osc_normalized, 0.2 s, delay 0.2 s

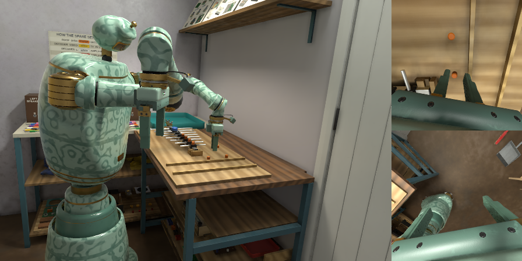R 412 -390 271, 0 0 -100, 0 -100 0, 110. L 529 227 76, -1 0 -100, 26 -97 0, 30. Base. Camera 597 -1003 440, -13 97 -23, 99 14 6

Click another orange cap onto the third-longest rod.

[0.000, 0.000, 0.000, 0.000, 0.000, 0.000, -1.00, -0.054, -0.016, -0.044, 0.000, 0.000, 0.000, 0.46, 0.000, 0.000, 0.000]
